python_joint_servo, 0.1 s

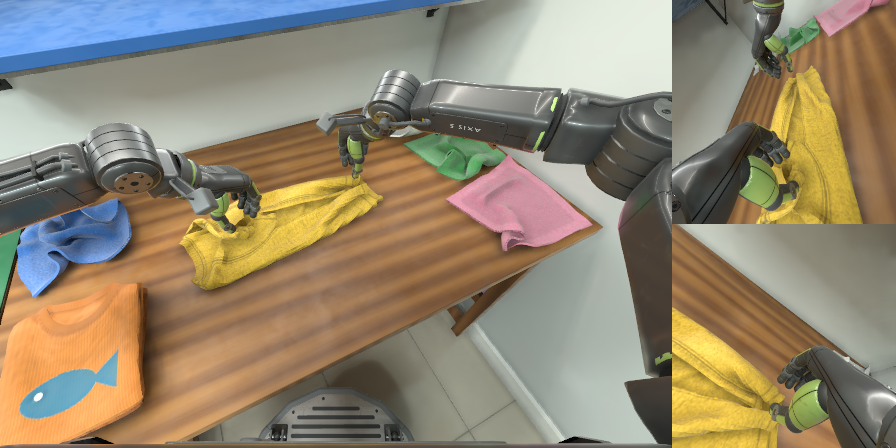R joints 95 24 -100 84 -110 56 -132, 589 -33 70, -3 0 -100, 93 36 -3, 28, tips 15 25 124, 21 68 126, 4 69 125, -13 69 122, -28 71 109. L joints 82 62 -84 123 70 -60 30, 440 178 72, -2 1 -100, -82 57 3, 32, tips 14 -23 124, 21 -70 125, 4 -70 125, -12 -71 121, -28 -74 109. Torso joints 305. Base. Head 0 52. Camera 98 1 487, 62 0 -78, 0 -100 0
right.servo_j([1.655, 0.413, -1.741, 1.470, -1.921, 0.973, -2.301])
right.gripper.move(0.028)
right.move_thumb(0.015, 0.025, 0.124)
right.move_index(0.021, 0.068, 0.126)
right.move_middle(0.004, 0.069, 0.125)
right.move_ring(-0.013, 0.069, 0.122)
right.move_little(-0.028, 0.071, 0.109)
left.servo_j([1.440, 1.089, -1.460, 2.151, 1.219, -1.047, 0.529])
left.gripper.move(0.032)
left.move_thumb(0.014, -0.023, 0.124)
left.move_index(0.021, -0.070, 0.125)
left.move_middle(0.004, -0.070, 0.125)
left.move_ring(-0.012, -0.071, 0.121)
left.move_little(-0.028, -0.074, 0.109)
torso.move(0.305)
base.move(0.000, 0.000, 0.000)
head.move(-0.001, 0.899)

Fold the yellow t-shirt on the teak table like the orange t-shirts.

right.servo_j([1.636, 0.375, -1.741, 1.405, -1.896, 0.944, -2.392])
right.gripper.move(0.029)
right.move_thumb(0.015, 0.025, 0.125)
right.move_index(0.021, 0.069, 0.126)
left.servo_j([1.440, 1.090, -1.460, 2.152, 1.219, -1.047, 0.529])
left.move_thumb(0.015, -0.023, 0.124)
left.move_index(0.021, -0.071, 0.125)
left.move_middle(0.004, -0.070, 0.126)
left.move_little(-0.028, -0.073, 0.109)
head.move(0.001, 0.899)
